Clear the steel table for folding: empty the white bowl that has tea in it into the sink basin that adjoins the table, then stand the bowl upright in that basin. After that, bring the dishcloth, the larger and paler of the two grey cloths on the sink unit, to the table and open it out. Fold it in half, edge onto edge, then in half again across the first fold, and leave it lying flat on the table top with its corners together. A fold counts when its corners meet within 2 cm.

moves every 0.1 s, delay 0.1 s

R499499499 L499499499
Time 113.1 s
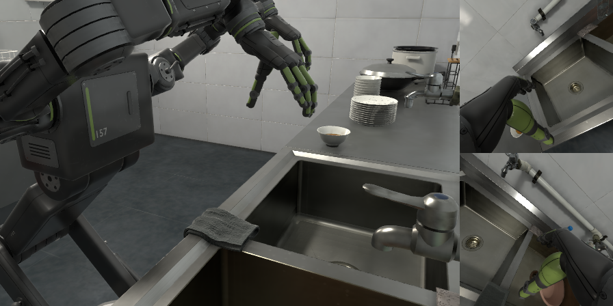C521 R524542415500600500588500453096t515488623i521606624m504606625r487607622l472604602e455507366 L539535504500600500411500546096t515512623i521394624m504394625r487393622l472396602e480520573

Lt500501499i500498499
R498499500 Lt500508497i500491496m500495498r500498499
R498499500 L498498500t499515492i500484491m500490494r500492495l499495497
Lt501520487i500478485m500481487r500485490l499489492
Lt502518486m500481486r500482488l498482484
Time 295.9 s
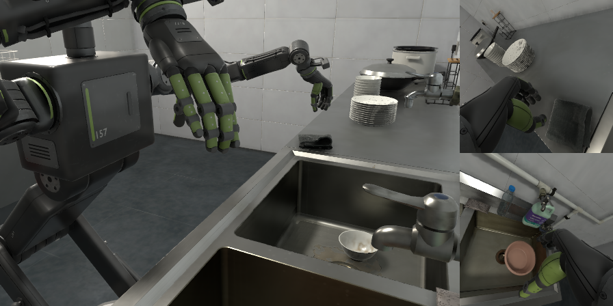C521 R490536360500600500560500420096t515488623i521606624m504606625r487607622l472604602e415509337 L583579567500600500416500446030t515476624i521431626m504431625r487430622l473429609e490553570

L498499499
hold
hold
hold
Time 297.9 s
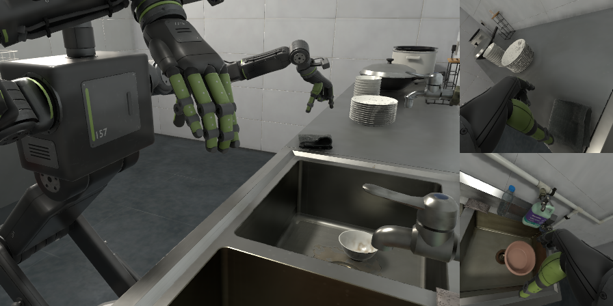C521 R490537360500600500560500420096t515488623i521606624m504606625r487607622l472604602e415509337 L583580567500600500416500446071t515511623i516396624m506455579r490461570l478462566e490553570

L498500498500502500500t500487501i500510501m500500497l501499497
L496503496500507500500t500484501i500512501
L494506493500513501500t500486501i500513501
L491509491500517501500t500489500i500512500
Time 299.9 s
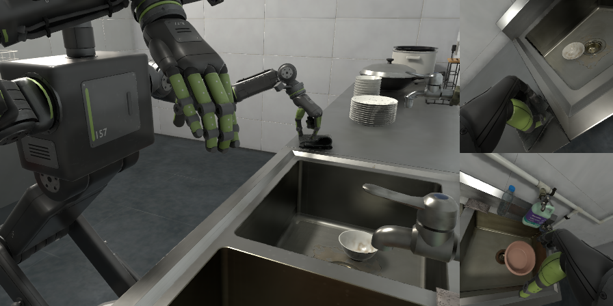C521 R490536360500600500560500420096t515488623i521606624m504606625r487607622l472604602e415509337 L569600551494600503416493553014t515473624i515432625m506456574r490460566l479461560e482574568

hold
L499500500500502500500t500498500i500501500
L499502500500506500500t501487497i501511497m500500499r500500498l500500499
L499504500501510500500t500498500i500502500m500500501r501500500l500500499
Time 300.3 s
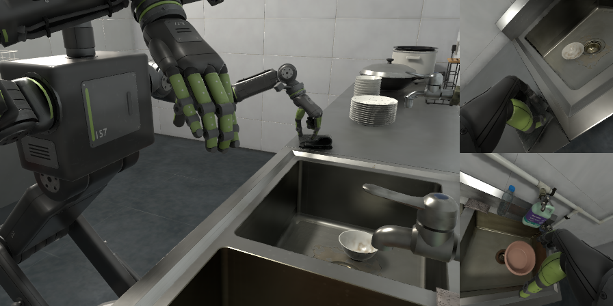C521 R490536360500600500560500420096t515488623i521606624m504606625r487607622l472604602e415509337 L569600551494600503416493554015t515474624i515432625m506456574r490460566l479461560e482574568

L499507500501513500500t501485496i502514496m500500498r500500498l500500498
L499508500500513500500t500502501i500498501m500500501r500500501l500500501
L500508500500509499500t501490497i501510497m500500498r500500499l500500499
L500508499500504499500t499509502i498492502m500500501r500500501l500500501
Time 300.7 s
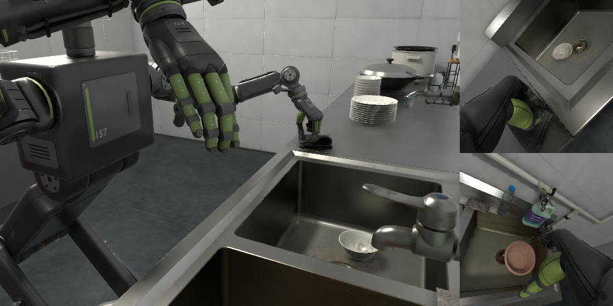C521 R490536360500600500560500420096t515488623i521606624m504606625r487607622l472604602e415509337 L569604551494600505427492568000t516463622i516443623m506456573r490460565l479461558e484573567

L499509499i499494502
L498508500
L499508500500500500500t500504501
L499506500
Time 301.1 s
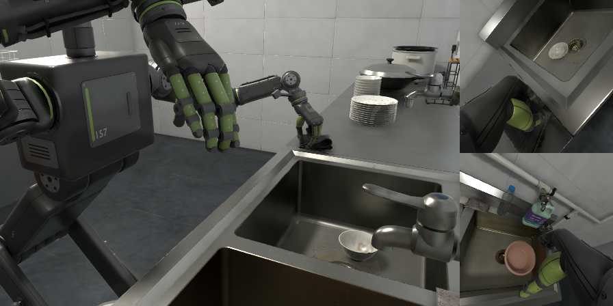C521 R490536360500600500560500420096t515488623i521606624m504606625r487607622l472604602e415509337 L569608551495600505429493570009t515470624i515436625m507456574r490460566l478461559e484575566

L499503499
hold
Lt500501501i499498501
L499502500
